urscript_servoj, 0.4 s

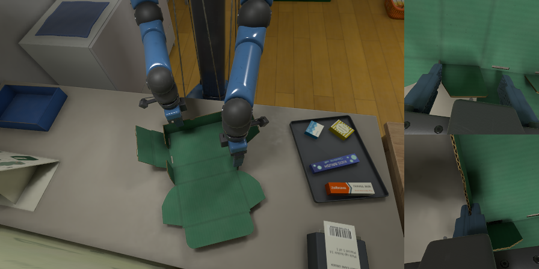R joints -20 16 81 3 -96 -88, 508 -52 62, -1 5 -100, 95 31 1, 2. L joints -7 30 58 0 -87 -67, 609 155 57, 2 1 -100, -96 -28 -2, 81. Torso joints 757. Base. Camera 911 143 719, -47 -14 -87, -11 99 -9
servoj([-0.3414, 0.2834, 1.4074, 0.0500, -1.6822, -1.5437]) # right
rq_move(249) # right
servoj([-0.1161, 0.5260, 1.0134, -0.0072, -1.5257, -1.1678]) # left
rq_move(34) # left
set_torso([0.757])
set_base([0.000, 0.000, 0.0000])

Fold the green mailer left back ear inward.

servoj([-0.3410, 0.2835, 1.3794, 0.0505, -1.6534, -1.5114]) # right
rq_move(254) # right
servoj([-0.1396, 0.4331, 1.2381, 0.0115, -1.7120, -1.1427]) # left
rq_move(36) # left
set_torso([0.756])
